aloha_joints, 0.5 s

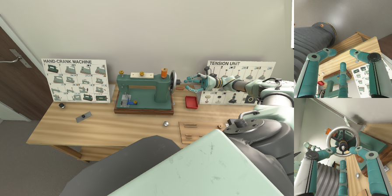R joints 25 74 -61 55 -22 104 -158, 418 -481 216, 51 86 0, -3 1 -100, 39, tips 0 -28 146, 24 14 147, -24 14 147. L joints 140 74 -115 132 -107 123 74, 304 347 398, -1 0 -100, 50 86 0, 40, tips 0 28 146, 24 -14 147, -24 -14 146. Torso joints 466. Base. Head -28 51. Camera 91 -36 695, 55 -29 -78, -47 -88 0
[2.448, 1.298, -2.011, 2.302, -1.871, 2.146, 1.288, 0.28, 0.000, 0.028, 0.146, 0.024, -0.014, 0.147, -0.024, -0.014, 0.146, 0.440, 1.289, -1.071, 0.965, -0.382, 1.817, -2.762, 0.28, 0.000, -0.028, 0.146, 0.024, 0.014, 0.147, -0.024, 0.014, 0.147, 0.466, 0.000, 0.000, 0.000, -0.486, 0.898]

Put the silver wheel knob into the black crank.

[2.448, 1.298, -2.011, 2.301, -1.872, 2.146, 1.288, 0.28, 0.000, 0.027, 0.146, 0.024, -0.014, 0.147, -0.023, -0.014, 0.146, 0.438, 1.273, -1.071, 0.846, -0.461, 1.965, -2.811, 0.27, 0.000, -0.028, 0.146, 0.024, 0.014, 0.147, -0.023, 0.014, 0.147, 0.466, 0.000, 0.000, 0.000, -0.486, 0.898]
